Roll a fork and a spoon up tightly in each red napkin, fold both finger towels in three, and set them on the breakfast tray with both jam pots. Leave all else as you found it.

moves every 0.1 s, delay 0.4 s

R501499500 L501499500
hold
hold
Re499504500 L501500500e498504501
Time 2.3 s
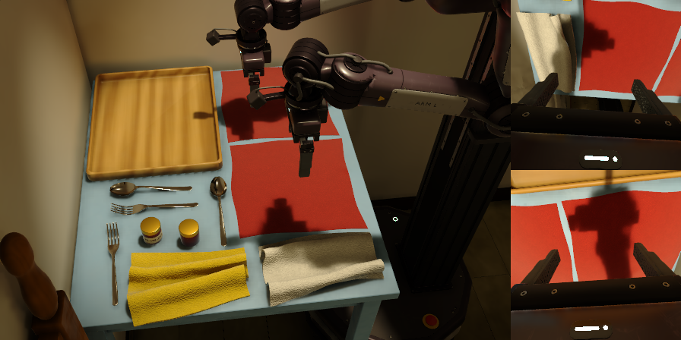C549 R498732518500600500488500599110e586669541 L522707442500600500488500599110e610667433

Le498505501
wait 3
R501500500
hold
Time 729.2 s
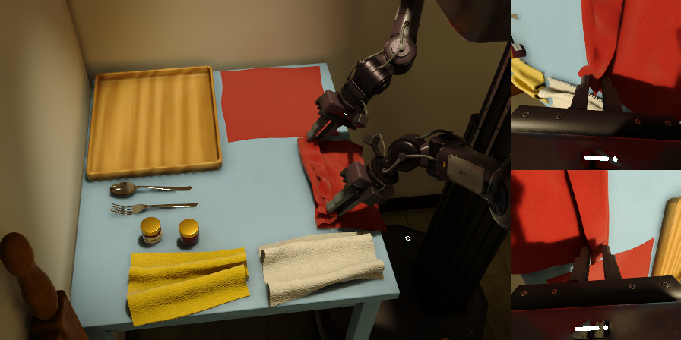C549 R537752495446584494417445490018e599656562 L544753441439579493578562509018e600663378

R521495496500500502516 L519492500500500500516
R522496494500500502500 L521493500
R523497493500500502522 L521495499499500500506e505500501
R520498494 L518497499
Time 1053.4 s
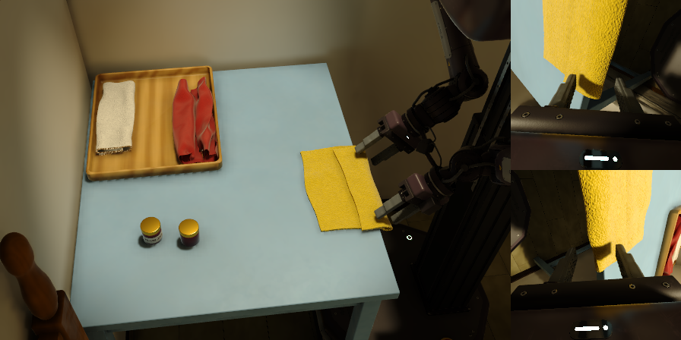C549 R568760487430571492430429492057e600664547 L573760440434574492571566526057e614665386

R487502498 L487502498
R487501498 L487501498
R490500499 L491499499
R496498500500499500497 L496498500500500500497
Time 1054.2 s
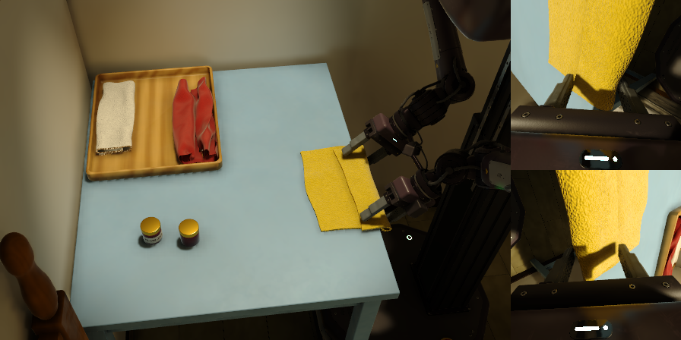C549 R560761486430571492430429492065e597664547 L566761439434575492571566526065e611665385

R503495500 L503495502500500500497
R500497500500500500497 L501497501
L500498501500500500497
R500499500500500501497
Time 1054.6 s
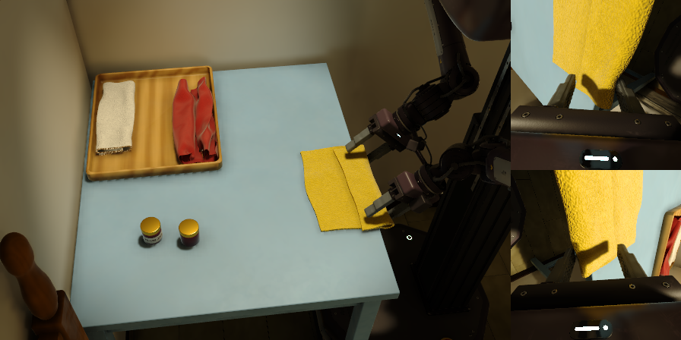C549 R562757486430571491429430492059e597663549 L568757440434575492571565526059e611664384

L500500500500500501497
R501500499500500500497
L501500500500500500497
R500500500500500500497
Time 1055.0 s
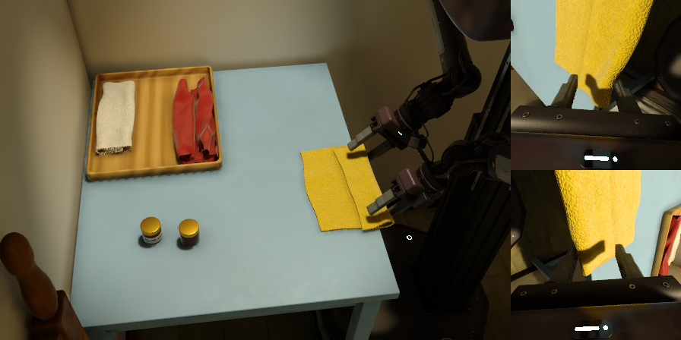C549 R563756486430571491430430492053e598663550 L568756440434575492571565526053e612664384

L500500500500500500497
R500500500500500500497
L500499500500500500497
R500499500500500500497
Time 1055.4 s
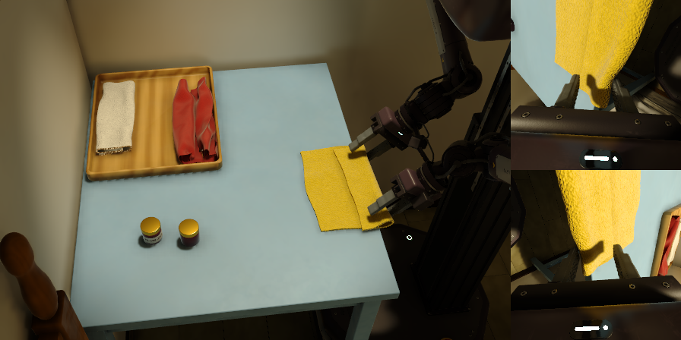C549 R563756486430571491430429492047e598663549 L568756440434574492571566526047e612664384

L500500500500500500497
R500500500500500500497
L500500500500500500497
R500500500500500500497
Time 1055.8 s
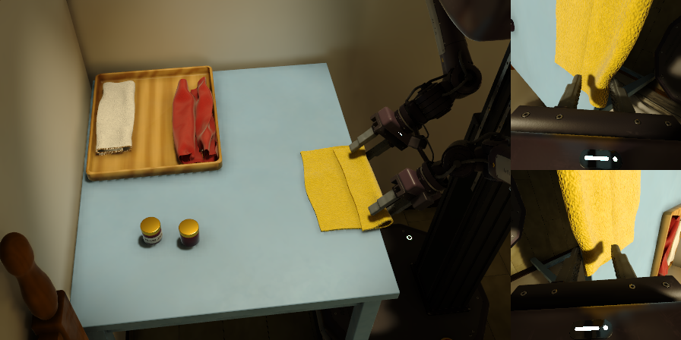C549 R563756486430571491430429492041e598663549 L568756440434574492571566526041e612664384

L501500500500500500497
R501500500500500500497
L501500500500500500497
R501499500500500500497
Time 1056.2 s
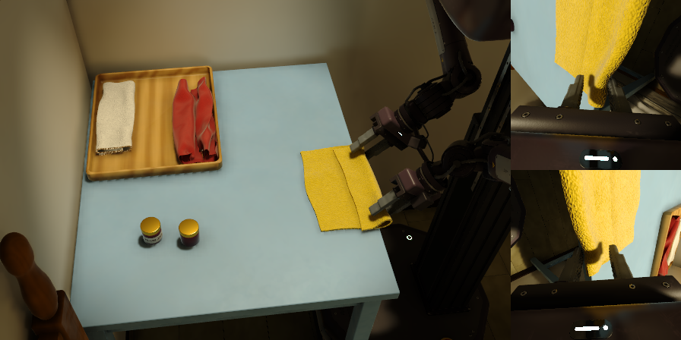C549 R563756486430571491430429492035e598663549 L568756440434574492571566526035e612664384

L500499500500500500497
R500500500500500500497
L500500500500500500497
R500500500500500500497
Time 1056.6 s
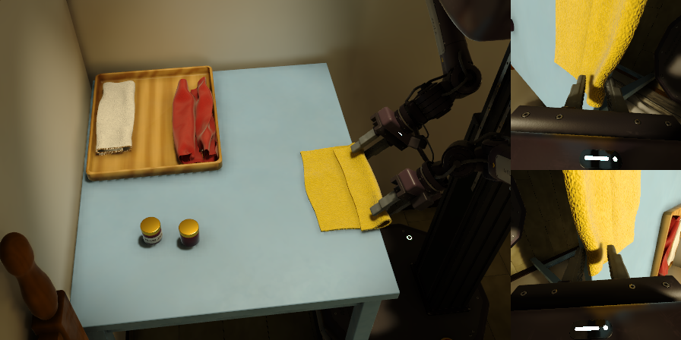C549 R563756486430571491430429492029e598663549 L568756440434574492571566526029e612664384

L500500500500500500497
R500500500500500500497
L500499500500500500497
R500499500500500500497
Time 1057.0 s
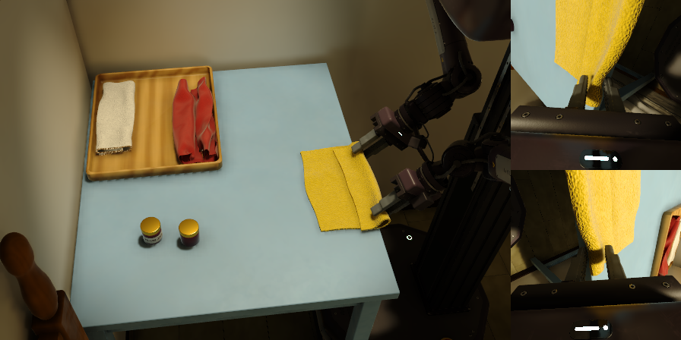C549 R563756486430571491430429492023e598663549 L568756440434575492571566526023e612664384

L501500500500500500497
R501500501500500500497
L501500500500500500497
R501500500500500500497
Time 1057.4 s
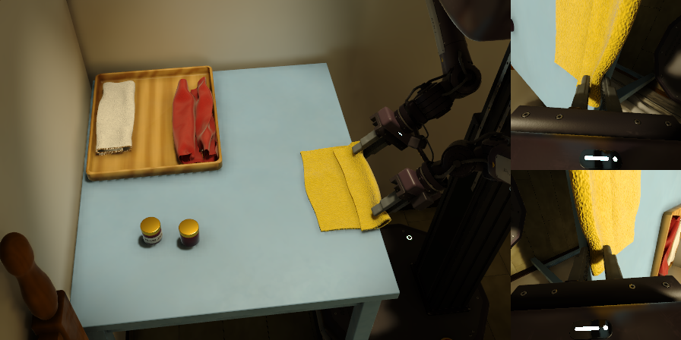C549 R563756486430571491430430492018e598663549 L568756441434575492571566526017e612664384

L500500500500500500497
R500500500500500500497
L500500500500500500497
R500500500500500501497
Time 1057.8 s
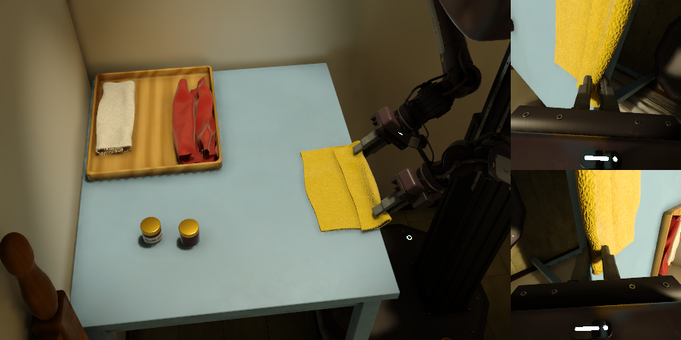C549 R563756486430571491429430492015e598663550 L568756440434575492571566526013e612664384

hold
R501499500500500500497
R500499500
hold
hold
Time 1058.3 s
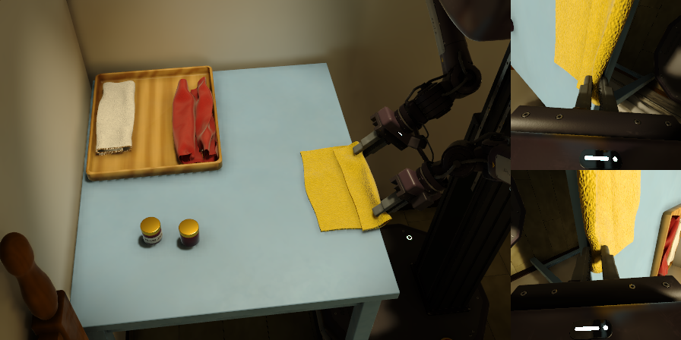C549 R563756486430571491430429492014e598663549 L568756441434575492571566526010e612664384

R500498500500500498500 L500497499500500499500e496500497
R500495500501500495500 L499493499500500497500
R499493500501500492500 L498490500500501494500
R497490500501500490500e488493516 L497488500499502491500
R496488500501500488497e486492517 L496488499499503489500
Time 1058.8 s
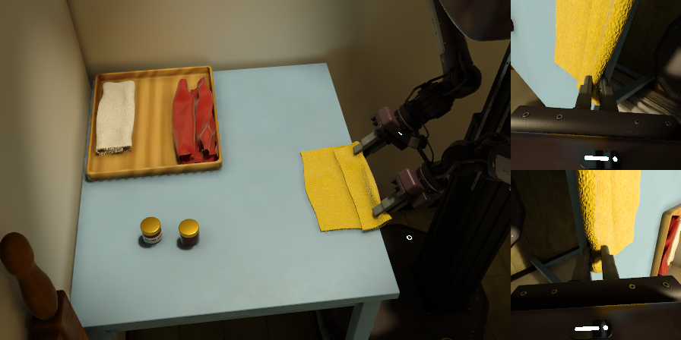C549 R563756486430571491430429492014e598663549 L568756441434575492571566526010e612664384

R495488500502500487500 L494489499500503488500
R494489499502500487500 L494490499500503487500
R493490498501500487497 L494491499500503487500
R492491499501500487497 L493492500500503487500
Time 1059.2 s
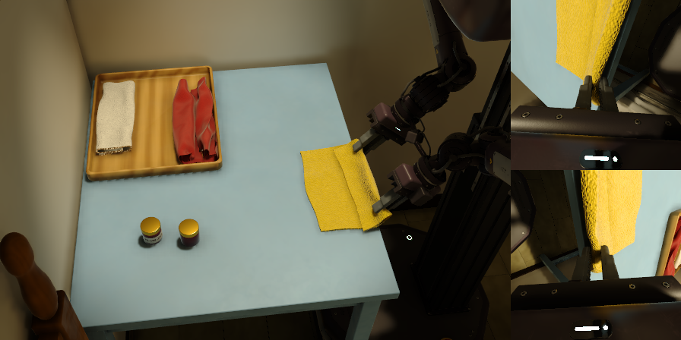C549 R562754486437577492424436491014e595661555 L568753440439579493576561525010e610662379

R492491499502500486497 L492492500500504487500
R492493499502500486500 L492493500500504487500
R491494498501500487497 L492495499501503487500
R491496499501500487500 L492497499501503487500
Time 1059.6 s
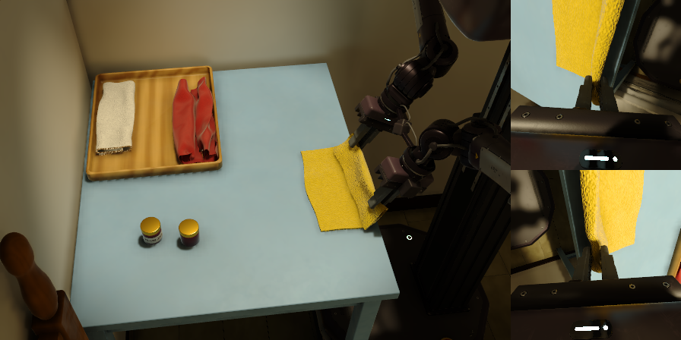C549 R559748485455589494412455490013e590658561 L565748440457590495588543520010e606658371

R492497499501500487500 L493498500501503487500
R492498499501499487500 L492498499502502487500
R491499499502499486497 L491499498502502487500
R490500500502500486500 L491500497501501487500
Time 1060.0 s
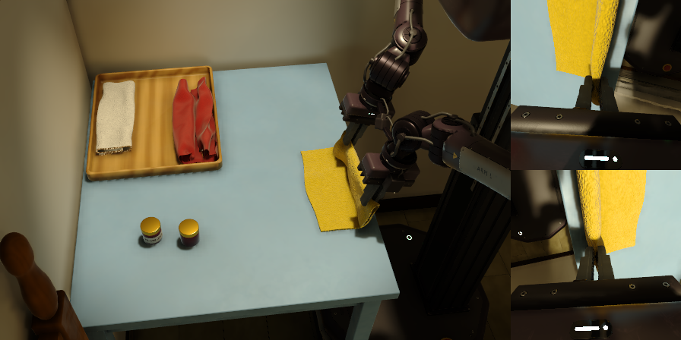C549 R555745485474597497404474489006e591655565 L560745440475597497596525516010e610656368

R490500500502500487500 L490500497501501487500
R490502500502500487500 L490502498501501487500
R490504499502500486500 L491504499501500487500
R491505499502500486506 L491505499501499487500
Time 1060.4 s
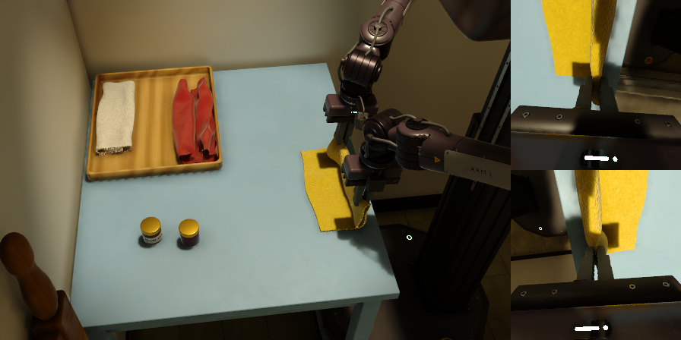C549 R551744484494600499401494488005e604660554 L557745439495600500599505512010e622661382

R492505499502500487500 L493506499501500488500
R495506499502500489500 L495507499501500489500
R497506499501500492506 L497506499501500492500
R499503500501500495500 L499503500500500495500
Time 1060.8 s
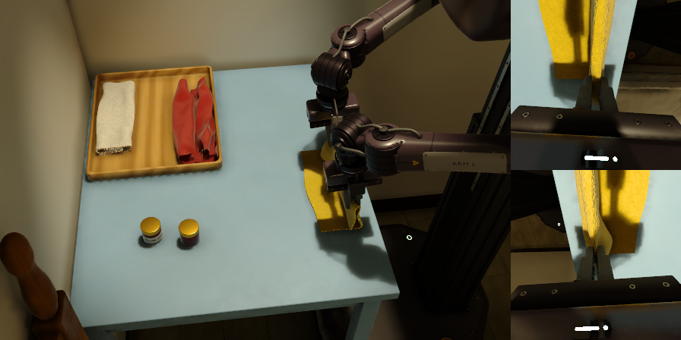C549 R546746484514599501402514488005e609666532 L552746439515599502598485511010e622666404

hold
R501500500500500500500 L501500500
hold
hold
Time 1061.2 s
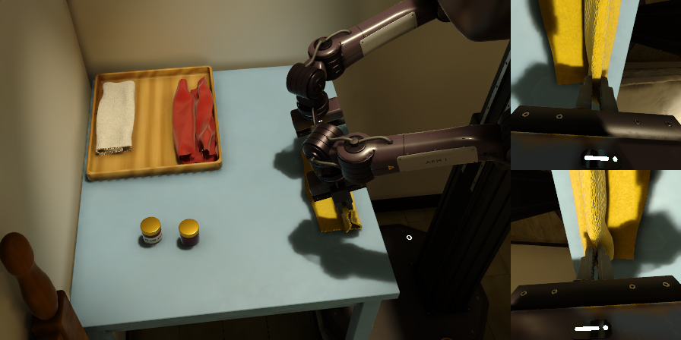C549 R543749484531595503406531489005e602668519 L550749438531595504594469511010e614668415

hold
R501497501 L501497500
R502494501 L502495500
R504492500 L503493500
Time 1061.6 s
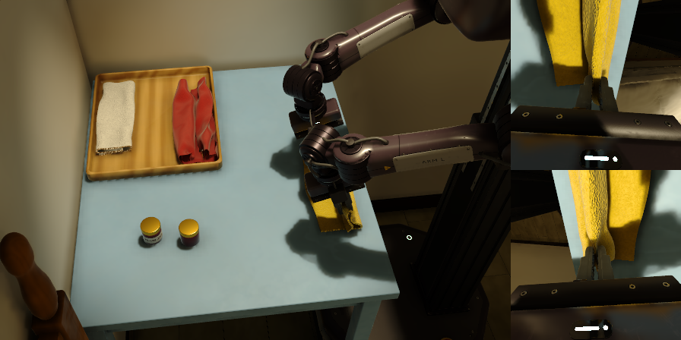C549 R543749484533594504406533489005e601668518 L550749438533594503594467511010e612668415

R504490500 L504491500
R503489501 L503490500
R503489501500500499500 L502490501501500499500
R502491500500500498500 L502492501
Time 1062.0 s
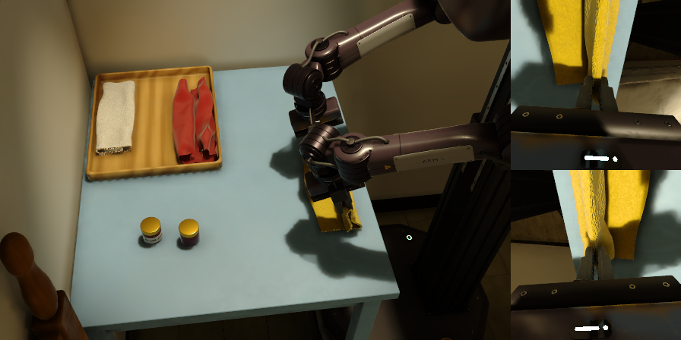C549 R543748484532595504406533489005e602668518 L550749438533594503594467511010e613668416

R501494500 L502494500500500499500
R501496500 L502496500
L501498500
hold
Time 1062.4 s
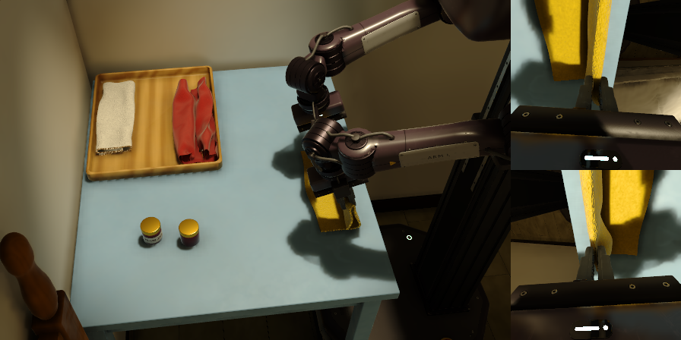C549 R545743484533594503406533489005e605667517 L551744438533594504594467511010e615668418

hold
R501500500
hold
R504501501 L502501500
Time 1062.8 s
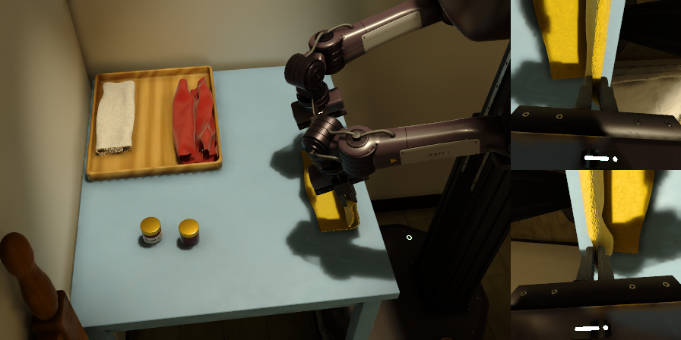C549 R545742484534594503407534489005e605667515 L551743438534594504593466511010e616667419

R507503501 L504503501
R509505501 L505506501
R509507501 L504508500
R506509501 L502508499
R503511501 L500507499
R499508500500500499500 L496505500500500499500
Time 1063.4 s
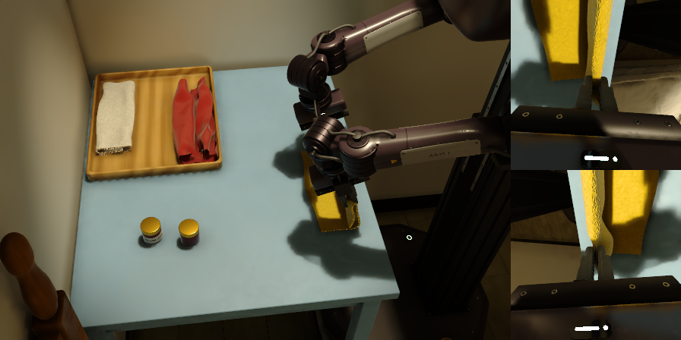C549 R546743484534594503407534489005e606667516 L552744439534594504593466511010e616667418

R495504499 L493503500
R491501499500500499500 L491501499500500499500
R488500498500500499500 L491501498500500499500
R488501498501500498500 L492503499500500498500
